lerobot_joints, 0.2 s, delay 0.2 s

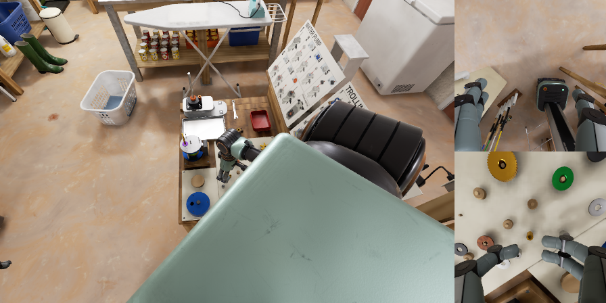R joints -8 23 87 23 -79 -102, 363 -380 856, 0 0 -100, -18 98 0, 30, tips 0 -24 129, 12 23 130, -12 23 131. L joints 30 15 84 14 -114 88, 551 336 1086, 0 0 -100, 0 -100 0, 126, tips 0 75 145, 12 -74 147, -12 -74 147. Torso joints 926. Base. Head -50 57. Camera 98 -54 1674, 35 -42 -84, -76 -64 0
{"right_j1.pos": -8.2, "right_j2.pos": 22.8, "right_j3.pos": 86.9, "right_j4.pos": 23.0, "right_j5.pos": -78.8, "right_j6.pos": -101.8, "right_grip.pos": 24, "right_thumb_x.pos": 0.0, "right_thumb_y.pos": -24.1, "right_thumb_z.pos": 129.2, "right_index_x.pos": 11.5, "right_index_y.pos": 23.2, "right_index_z.pos": 130.3, "right_middle_x.pos": -11.5, "right_middle_y.pos": 22.9, "right_middle_z.pos": 131.0, "left_j1.pos": 29.7, "left_j2.pos": 15.0, "left_j3.pos": 83.8, "left_j4.pos": 14.3, "left_j5.pos": -113.7, "left_j6.pos": 88.3, "left_grip.pos": 100, "left_thumb_x.pos": 0.0, "left_thumb_y.pos": 75.1, "left_thumb_z.pos": 145.4, "left_index_x.pos": 11.5, "left_index_y.pos": -74.1, "left_index_z.pos": 146.5, "left_middle_x.pos": -11.5, "left_middle_y.pos": -74.1, "left_middle_z.pos": 146.5, "t1.pos": 926.1, "forward.pos": 0.0, "left.pos": 0.0, "turn_left.pos": 0.0, "pan.pos": -49.9, "tilt.pos": 56.9}

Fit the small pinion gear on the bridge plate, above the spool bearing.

{"right_j1.pos": -8.6, "right_j2.pos": 22.9, "right_j3.pos": 86.5, "right_j4.pos": 23.4, "right_j5.pos": -78.0, "right_j6.pos": -102.4, "right_grip.pos": 24, "right_thumb_x.pos": 0.0, "right_thumb_y.pos": -24.0, "right_thumb_z.pos": 129.2, "right_index_x.pos": 11.5, "right_index_y.pos": 23.4, "right_index_z.pos": 130.3, "right_middle_x.pos": -11.5, "right_middle_y.pos": 23.1, "right_middle_z.pos": 130.9, "left_j1.pos": 29.6, "left_j2.pos": 15.0, "left_j3.pos": 83.9, "left_j4.pos": 14.3, "left_j5.pos": -113.7, "left_j6.pos": 88.4, "left_grip.pos": 100, "left_thumb_x.pos": 0.0, "left_thumb_y.pos": 75.2, "left_thumb_z.pos": 145.4, "left_index_x.pos": 11.5, "left_index_y.pos": -74.1, "left_index_z.pos": 146.5, "left_middle_x.pos": -11.5, "left_middle_y.pos": -74.1, "left_middle_z.pos": 146.5, "t1.pos": 926.1, "forward.pos": -0.1, "left.pos": 0.0, "turn_left.pos": 0.0, "pan.pos": -49.9, "tilt.pos": 56.9}
